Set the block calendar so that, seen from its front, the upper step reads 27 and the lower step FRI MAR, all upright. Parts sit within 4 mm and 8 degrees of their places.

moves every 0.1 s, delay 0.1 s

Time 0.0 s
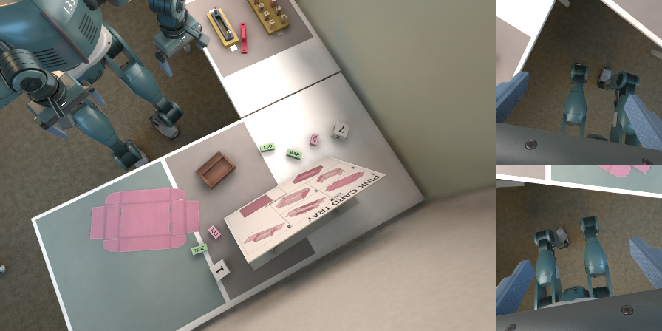C575 R398680327500600500432500427110e337637286 L456691378500600499433499426110e477647450

hold
B504500500
B515501501
B530503503
B545505505
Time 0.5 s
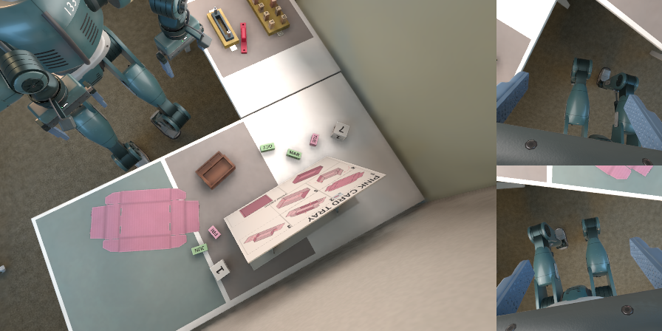C575 R400680325501600500432500427110e339637284 L458691376500600499433499426110e478647449

B555506506
B561506506
B562506506
B557506505
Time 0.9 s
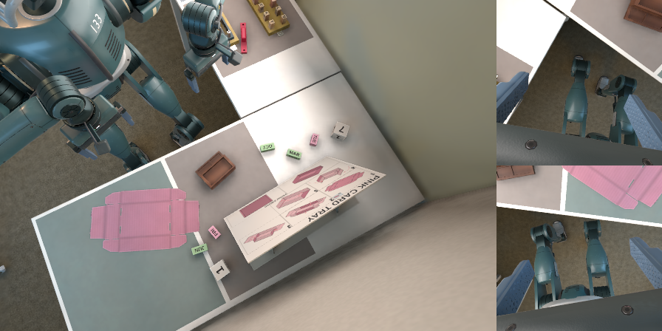C575 R421680312500600500433500426110e358637271 L478691363500600499434499425110e495647438

B548505505
B537504504
B522502502
hold
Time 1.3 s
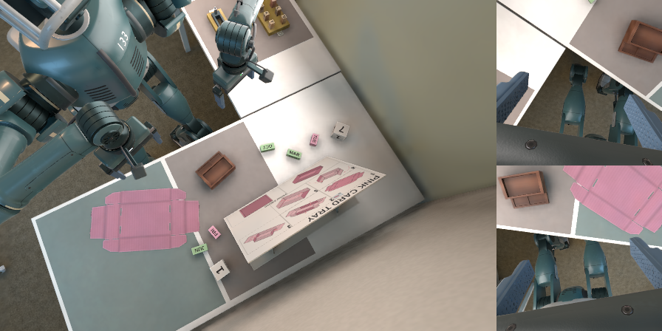C575 R438680301500600500434500425110e376637259 L494691354500600500435499424110e511647427

hold
hold
hold
hold
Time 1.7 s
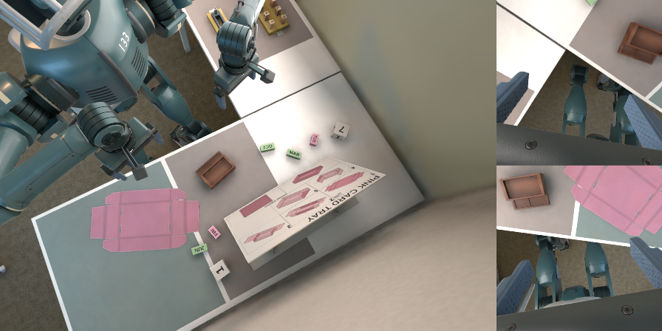C575 R438680302500600500434500425110e378637258 L494691354500600499435499424110e513647426

hold
hold
L503503499498503501460
L506506499495507502460
L511511498491511502460
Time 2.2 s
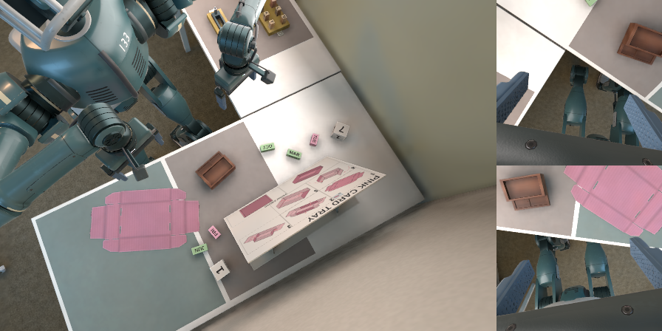C575 R438680301500600500434500425110e378637258 L494691353499600498434498425107e513648427

L516516496489514502466
L522522495488516502500
L526525494488516501500
L527527493487516501500
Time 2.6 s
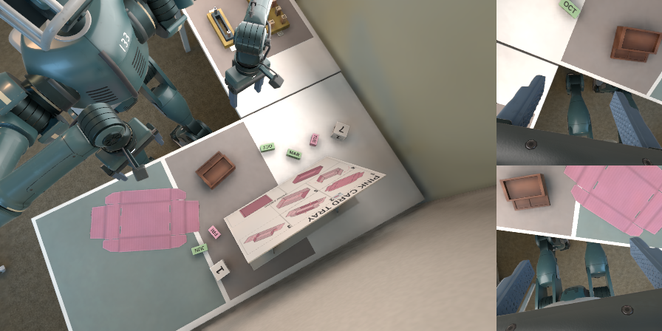C575 R438680301500600500434500425110e378637258 L501698352495599485421486440071e513655434

L528527493487516500500
L528528493487515499500
L528528493486515498500
L528528493486515498500
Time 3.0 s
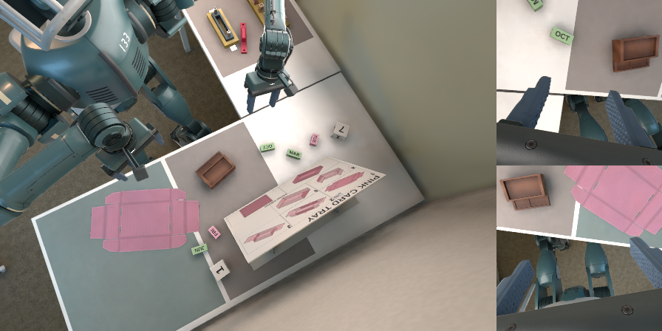C575 R438680301500600500434500425110e378637258 L512709349489594469410477462064e512664441

L528527494486515498500
L527527494486515497500
L527527494486514496500
L527527493485513495500e501511498
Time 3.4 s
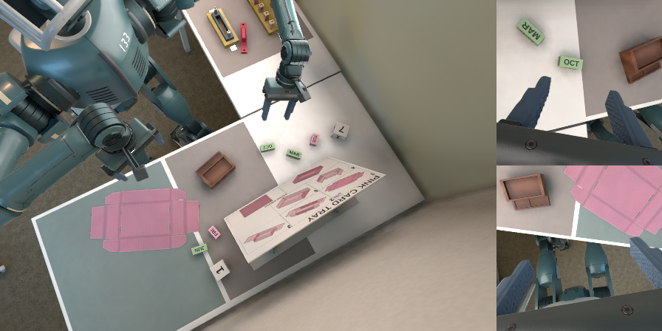C575 R438680301500600500434500425110e378637258 L524720346483587453404474487064e512671444

L528527492485513495500
L528527493485513494500
L527527493485513494500
L524525493484512493500
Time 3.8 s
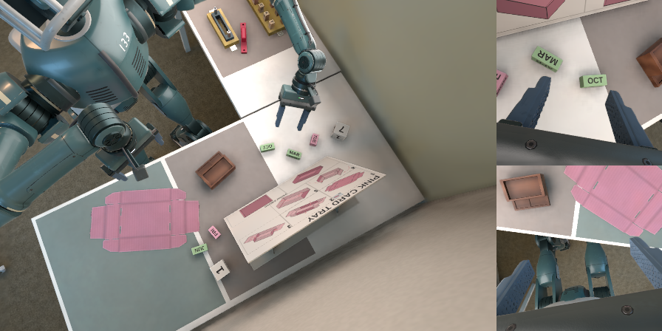C575 R438680301500600500434500425110e378637258 L536732343479577439402481510064e512677442

L522522493484512493500
L516519494486510493500
L510517493488508493500
L504512494492505495500
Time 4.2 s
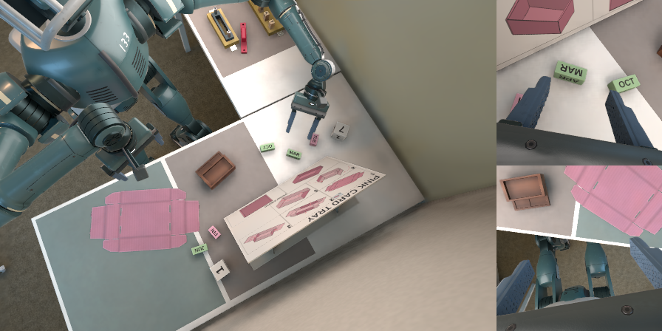C575 R438680301500600500434500425110e378637258 L545741340474564428404494529064e513686437

L501507496
L500502497
hold
hold
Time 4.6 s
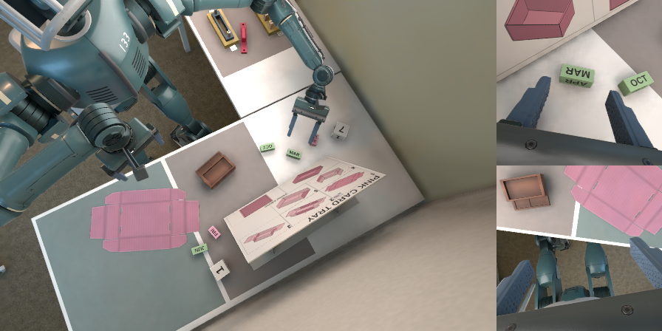C575 R438680301500600500434500425110e378637258 L546745338474560425406500533064e513690434

hold
L498506494
L496513488
L494519483
L495520483
